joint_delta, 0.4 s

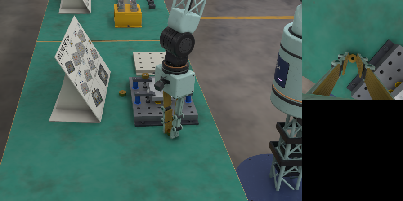R joints -29 51 111 0 17 -1, 660 343 17, 0 0 -100, 50 -87 0, 29. Torso joints 221. Camera 902 1644 904, -11 -86 -50, -99 11 3

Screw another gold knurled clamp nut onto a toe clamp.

R501493502500505488471
